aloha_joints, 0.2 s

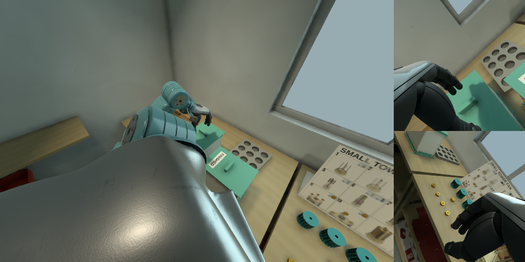R joints 2 104 -26 119 129 -31 -63, 340 -353 253, 3 2 -100, 51 86 3, 25, tips 15 27 125, 21 67 125, 5 67 125. L joints -35 25 72 144 56 -93 14, 199 504 297, 2 0 -100, -87 -49 -2, 70, tips 15 -4 124, 21 -89 126, 4 -89 125. Torso joints 408. Base. Head 74 43. Camera 60 80 690, 20 70 -68, 96 -27 0
[-0.616, 0.443, 1.258, 2.511, 0.974, -1.623, 0.240, 0.73, 0.015, -0.004, 0.124, 0.021, -0.089, 0.126, 0.004, -0.089, 0.125, 0.027, 1.813, -0.453, 2.084, 2.256, -0.543, -1.099, 0.26, 0.015, 0.027, 0.125, 0.021, 0.067, 0.125, 0.005, 0.067, 0.125, 0.408, 0.000, 0.000, 0.000, 1.300, 0.751]

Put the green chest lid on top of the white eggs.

done
